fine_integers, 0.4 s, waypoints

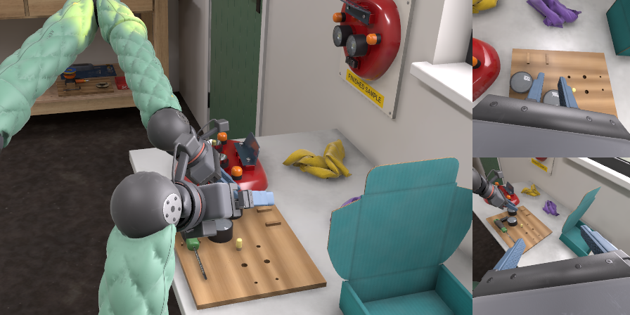R 653 8 1091, 44 79 -43, 87 -26 42, 110. L 617 372 892, 66 15 -73, 21 -98 -1, 28. Camera 741 -809 1608, -9 88 -47, 99 12 4
65349,758,109070,-17341,-16888,-14672,11000,61670,37238,89154,-28326,-2968,-11115,2840

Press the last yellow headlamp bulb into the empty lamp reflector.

65368,812,109145,-17335,-16887,-14673,11000,63702,30622,87554,-28851,-1535,-11246,2840
